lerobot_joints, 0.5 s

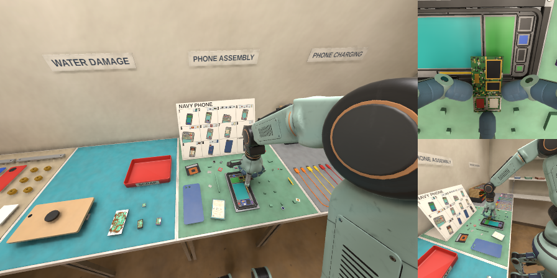R joints 3 10 113 -5 46 32, 405 -44 34, -1 -8 -100, 86 -52 4, 32, tips 0 -25 132, 21 12 133, -20 12 132. Torso joints 169. Base. Camera 64 196 576, 76 -12 -64, -16 -99 0
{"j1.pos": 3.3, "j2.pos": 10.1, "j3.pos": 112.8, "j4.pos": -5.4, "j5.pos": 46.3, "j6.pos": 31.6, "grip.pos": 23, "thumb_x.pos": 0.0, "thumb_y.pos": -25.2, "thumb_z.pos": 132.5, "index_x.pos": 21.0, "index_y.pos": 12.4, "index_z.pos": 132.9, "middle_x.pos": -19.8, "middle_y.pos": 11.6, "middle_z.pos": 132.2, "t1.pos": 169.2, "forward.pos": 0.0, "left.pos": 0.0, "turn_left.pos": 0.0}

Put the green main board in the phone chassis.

{"j1.pos": -1.6, "j2.pos": 12.5, "j3.pos": 111.3, "j4.pos": -8.2, "j5.pos": 45.6, "j6.pos": 37.0, "grip.pos": 12, "thumb_x.pos": 0.0, "thumb_y.pos": -21.1, "thumb_z.pos": 130.4, "index_x.pos": 16.9, "index_y.pos": 7.0, "index_z.pos": 130.2, "middle_x.pos": -17.0, "middle_y.pos": 9.9, "middle_z.pos": 130.3, "t1.pos": 169.2, "forward.pos": -0.2, "left.pos": -0.2, "turn_left.pos": 0.0}
